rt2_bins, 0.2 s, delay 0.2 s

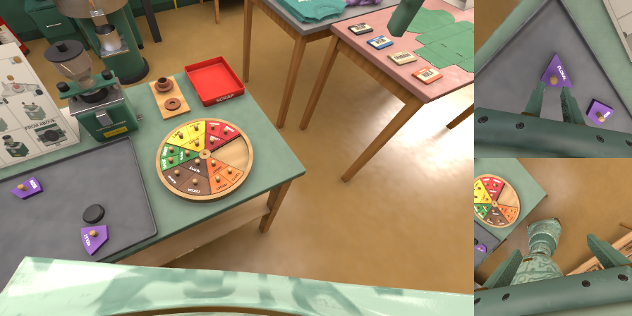R 362 -197 1285, 0 0 -100, 0 -100 0, 110. L 233 737 871, 2 -2 -100, 93 -38 2, 28. Base. Camera 122 6 1397, 53 4 -85, 8 -100 0

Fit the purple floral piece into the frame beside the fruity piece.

0 128 128 128 128 128 128 0 128 128 127 128 128 128 190 128 128 128
